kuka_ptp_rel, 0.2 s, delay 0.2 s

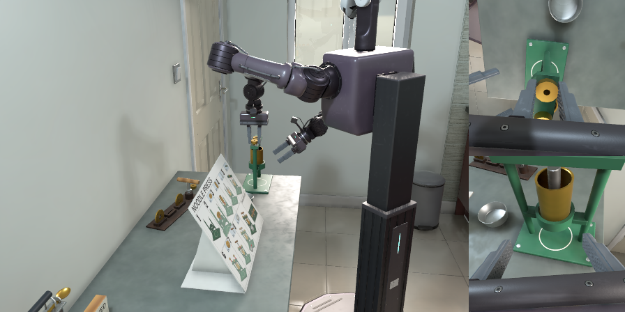R joints 80 24 -128 114 9 -31 -100, 381 124 138, 36 74 -57, 90 -44 0, 93. L joints 125 55 -131 126 -70 9 114, 389 240 228, 1 0 -100, 66 75 0, 27. Torso joints 851. Base. Camera -1018 1196 809, 80 -49 -36, -53 -85 -3

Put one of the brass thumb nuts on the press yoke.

L: PTP_REL {A1 0.33, A2 -0.26, A3 -0.45, A4 -0.13, A5 0.27, A6 0.30, A7 -24.12}
L: GRIP(0.0)
